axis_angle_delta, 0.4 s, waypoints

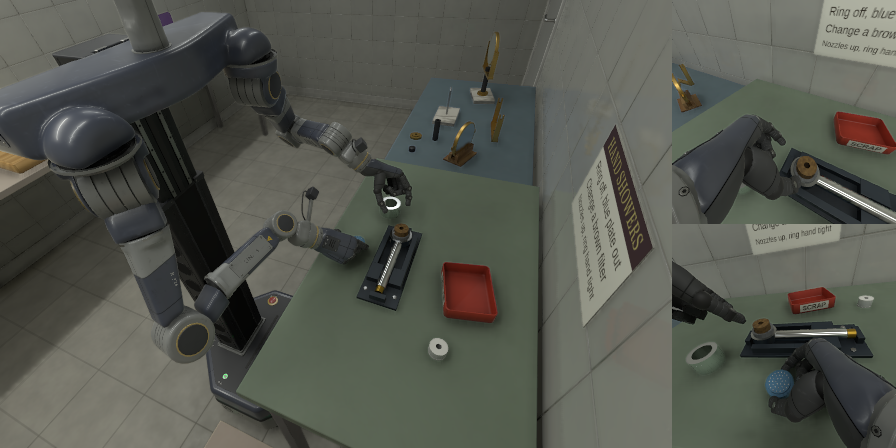R 369 118 16, 14 68 -72, 98 -20 0, 26, tips 15 18 124, 15 73 125, 7 45 63, -10 42 56, -22 42 51. L 453 208 105, 42 -45 -79, -73 -68 0, 34, tips 15 -13 124, 15 -80 125, 6 -44 74, -10 -40 66, -21 -40 59. Base. Camera 602 -474 702, -32 65 -69, 92 38 -6

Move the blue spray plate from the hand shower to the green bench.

right position: 0.0 0.0 0.0; rotation: -0.43 0.25 -0.87 0.2; gripper: 1.1; thumb: 0.1 1.5 -0.3; index: 0.2 -1.5 -0.3; middle: 0.0 0.0 0.0; ring: 0.0 0.0 0.0; little: 0.0 0.0 0.0
left position: 0.9 -1.8 -0.8; rotation: -0.22 -0.26 0.94 3.7; gripper: 3.5; thumb: 0.0 0.1 0.0; index: 0.0 -0.1 0.0; middle: 0.0 0.0 0.0; ring: 0.0 0.0 0.0; little: 0.0 0.0 0.0
base: 0.0 0.0 0.0
